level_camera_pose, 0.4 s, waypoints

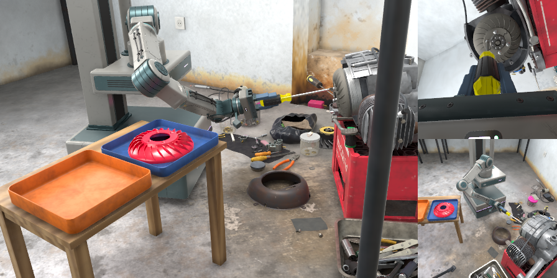R 207 557 1535, 97 -19 -12, 22 91 35, 31. Base. Camera 952, -2 42 91, 100 6 0
R552639634597481488522591535031 B500500500

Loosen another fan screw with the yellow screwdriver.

R552640633598482487509585449021
